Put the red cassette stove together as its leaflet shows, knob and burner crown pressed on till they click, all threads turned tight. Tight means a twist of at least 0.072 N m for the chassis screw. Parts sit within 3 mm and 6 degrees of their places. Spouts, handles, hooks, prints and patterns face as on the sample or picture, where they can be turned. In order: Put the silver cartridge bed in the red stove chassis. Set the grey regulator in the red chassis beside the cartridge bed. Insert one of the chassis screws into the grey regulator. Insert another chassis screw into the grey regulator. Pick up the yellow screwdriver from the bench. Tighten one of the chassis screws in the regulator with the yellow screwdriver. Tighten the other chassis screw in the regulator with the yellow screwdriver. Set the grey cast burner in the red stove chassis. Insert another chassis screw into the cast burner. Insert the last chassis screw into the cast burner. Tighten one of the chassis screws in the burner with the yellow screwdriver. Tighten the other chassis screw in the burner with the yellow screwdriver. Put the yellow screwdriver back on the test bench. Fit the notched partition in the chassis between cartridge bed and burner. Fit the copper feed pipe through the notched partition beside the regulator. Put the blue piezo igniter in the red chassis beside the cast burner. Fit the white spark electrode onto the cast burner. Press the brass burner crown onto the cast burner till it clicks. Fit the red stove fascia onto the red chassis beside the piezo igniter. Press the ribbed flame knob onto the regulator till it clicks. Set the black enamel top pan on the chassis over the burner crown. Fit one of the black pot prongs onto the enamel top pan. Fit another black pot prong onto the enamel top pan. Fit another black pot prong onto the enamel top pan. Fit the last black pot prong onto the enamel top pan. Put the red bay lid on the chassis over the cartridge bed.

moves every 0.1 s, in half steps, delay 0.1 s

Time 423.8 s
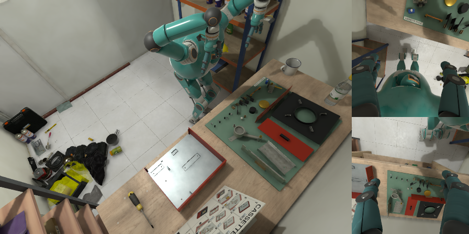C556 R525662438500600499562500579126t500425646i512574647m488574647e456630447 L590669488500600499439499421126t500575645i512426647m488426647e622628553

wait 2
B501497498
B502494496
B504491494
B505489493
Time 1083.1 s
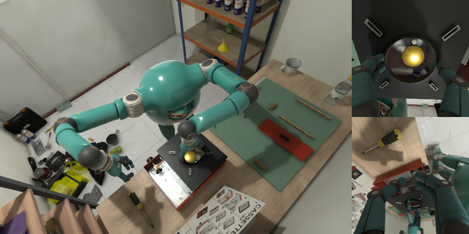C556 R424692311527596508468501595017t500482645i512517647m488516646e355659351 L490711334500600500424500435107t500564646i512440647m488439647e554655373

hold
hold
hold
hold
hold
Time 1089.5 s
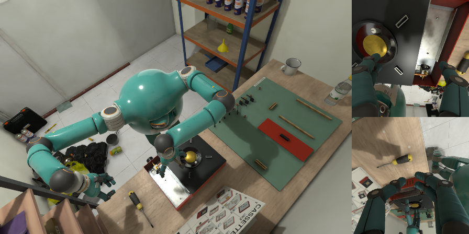C556 R406692293526596510461501592017t500482645i512517647m488516646e334659329 L470708320500600499430499429124t500571646i512430647m488430647e530654365

L521500514t500487500i500512500m500512500
L542500526m500512500
L565500540t500491500i500511500m500511500
L580500552500502500500t500495500i500511500m500511500
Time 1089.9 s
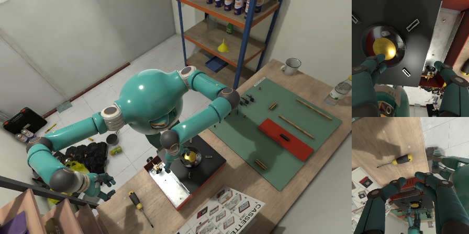C556 R405692293526596510461501592017t500482645i512517647m488516646e334659328 L479708326500600499430499429099t500558646i512442647m488443647e540654371

L586500558t500496500i500511500m500511500
L586500558t500495500i500511500m500511500
L584500559t500493500i500511500m500511500
L585502561502502499500t500492500i500511500m500512500e564504580
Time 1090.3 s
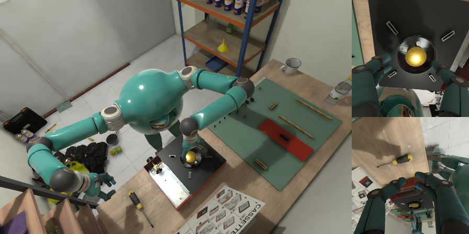C556 R405692293526596510461501592017t500482645i512517647m488516646e334659329 L498708339500600498429499429080t500552646i512455647m488456647e557655386

L584504563t500492500i500512500m500512500e558502586
L582504564t500491500i500512500m500512500e552506590
L580504564t500491500i500512500m500512500e545508593
L580506564502502499500t500491500i500512500m500512500e541510600
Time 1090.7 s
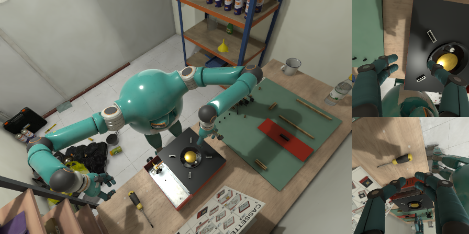C556 R405692293526596510461501592017t500482645i512517647m488516646e334659329 L516709353500600499429499430055t500542646i512469647m488470647e569657406

L580506564t500489500i500513500m500513500e531510601
L580506566t500488500i500513500m500512500e522508606
L577506568t500487500i500506500m500506500
L575508570500502500500t500487499i500505499m500505499
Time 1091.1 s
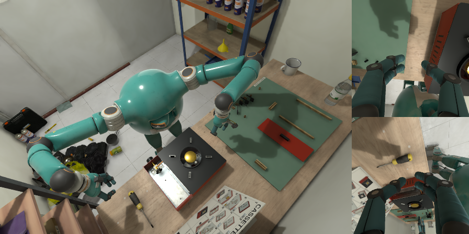C556 R405692293526596510461501592017t500482645i512517647m488516646e334659328 L534710367500600499428499430028t500528646i512483647m488483647e574659431

L575508570t500490499i500502499m500501499
L575508570t500490496i500510497m500510497
L573510571502502499500t500497500i500501500m500501500
L574512573t500494498i500504499m500504499
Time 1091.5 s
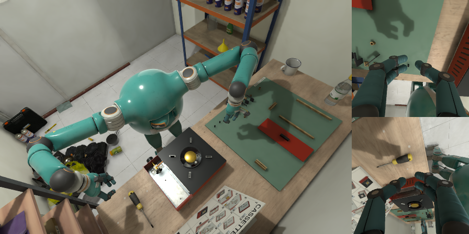C556 R405692293526596510461501592017t500482645i512517647m488516646e334659328 L548712381500600499427499431012t500517644i512488645m488488645e573660449

L572512573t500483493i500511495m500511495
L572512573t500501500i500499500m500499500
L571512576500502500500t500495499i500504499m500504499e458502577
L569512576t500508505i500492504m500492504
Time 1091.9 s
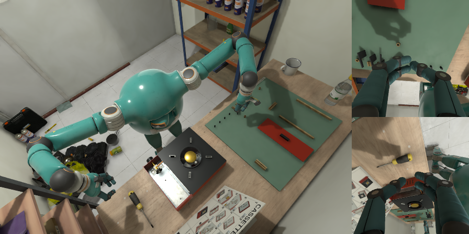C556 R405692293526596510461501592017t500482645i512517647m488516646e334659329 L566715400500600500427499432002t500511642i512492644m488492644e563660475

L569512576
L568514579i500494502m500494502
L566516580
L562514574502502499500e469504535
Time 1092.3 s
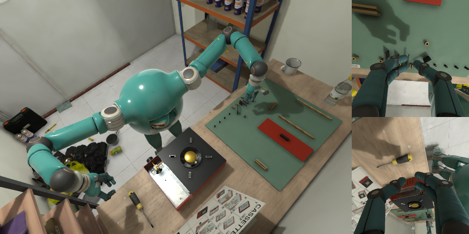C556 R405692293526596510461501592017t500482645i512517647m488516646e334659328 L581718417499600499426499432012t500515646i512486647m488486647e553659487

L553512565e477508526
L538510545
L521506527
L508502512
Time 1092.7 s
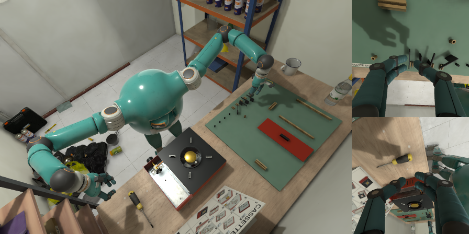C556 R405692293526596510461501592017t500482645i512517647m488516646e334659328 L590720427499600500426500433012t500515646i512486647m488486647e550660490

hold
L500500500
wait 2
L497520497499502498500
L496538495
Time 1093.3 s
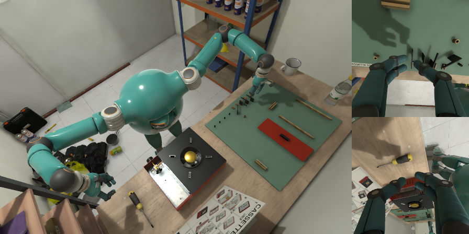C556 R405692293526596510461501592017t500482645i512517647m488516646e334659328 L590721428500600500426500433012t500515646i512486647m488486647e549660491

L497538499
L498532501
L498524501
L500518500
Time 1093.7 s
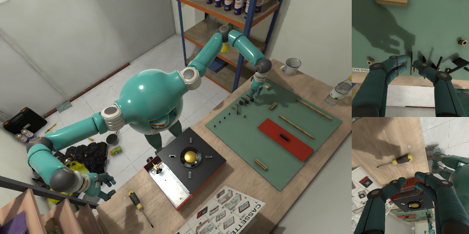C556 R405692293526596510461501592017t500482645i512517647m488516646e334659328 L590729428500600500425500434012t500515646i512486647m488486647e550660490

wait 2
L500500500
hold
Lt500496500i500504500m500504500
Lt500495500i500505500m500505500
